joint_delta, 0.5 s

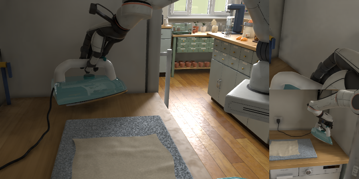R joints -63 35 74 -75 73 99, 555 587 1080, 30 23 -92, 87 -45 17, 7, tips 21 52 175, 30 85 178, 6 76 177, -17 76 172, -39 121 156. Torso joints 536. Camera -89 1163 1298, 57 -75 -34, -80 -60 1

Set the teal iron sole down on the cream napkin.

R410506476496555481493t504526490i499481493m501494497r500498499l500505498
